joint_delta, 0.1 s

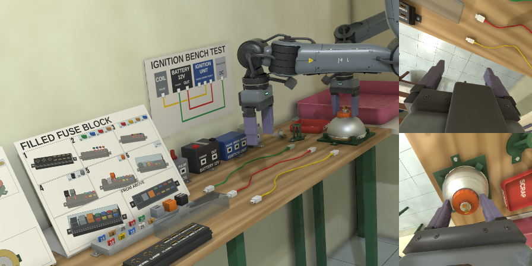R joints -8 45 -22 101 -67 -50 -155, 281 -326 98, 0 0 -100, 94 -33 0, 67. L joints -13 -7 18 115 -12 -101 -7, 337 318 196, 0 0 -100, 0 -100 0, 94. Torso joints 661. Base. Camera -175 1475 547, 50 -83 -25, -87 -49 -11

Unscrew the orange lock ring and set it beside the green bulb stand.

R473458562495478469708500 L500500500500500501500500 B500500500
